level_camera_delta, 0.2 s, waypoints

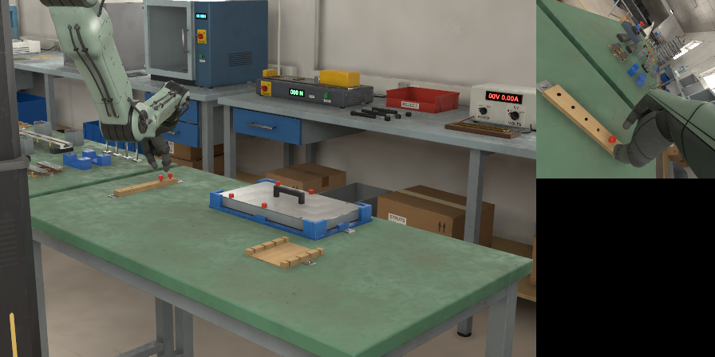R -324 559 2273, 17 97 17, -71 0 70, 20, tips 19 29 149, 20 83 150, 8 53 89, -13 49 79. Base. Camera 624, 0 26 97, 100 0 0

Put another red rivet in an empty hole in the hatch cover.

R501509498500500500497t500503500i500497500m500500500r500500499 B500500500
